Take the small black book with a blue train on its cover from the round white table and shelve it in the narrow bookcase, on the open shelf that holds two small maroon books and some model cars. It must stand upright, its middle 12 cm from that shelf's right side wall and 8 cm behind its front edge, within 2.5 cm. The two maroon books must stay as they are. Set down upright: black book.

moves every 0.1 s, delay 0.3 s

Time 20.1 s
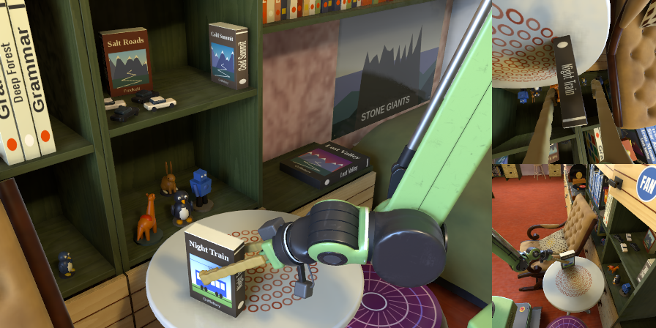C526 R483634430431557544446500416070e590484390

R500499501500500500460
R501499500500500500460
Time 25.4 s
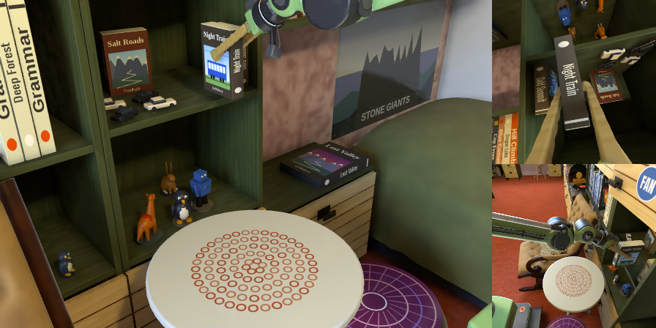C526 R481560529447557562424499435033e616478400

R483502524
R488503517
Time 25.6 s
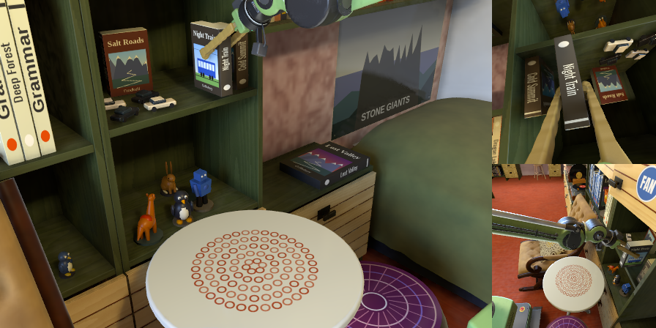C526 R476561534447557562424500435033e613480403

R493505512
R497506507
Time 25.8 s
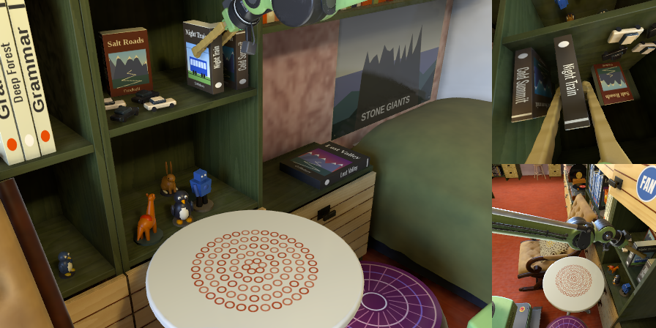C526 R470562542447557562424500435033e605483411

R499506503
R500503501
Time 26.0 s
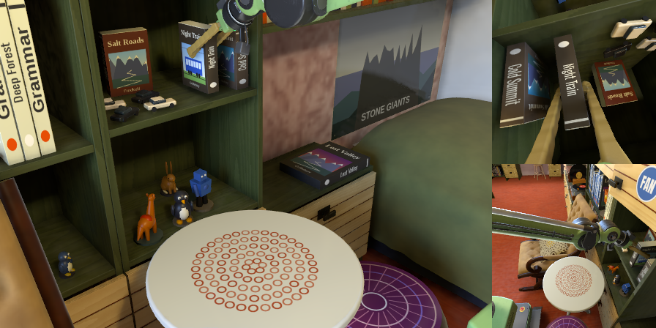C526 R468563544447557562424500435033e604484412

R501502501500500500537
R502501500
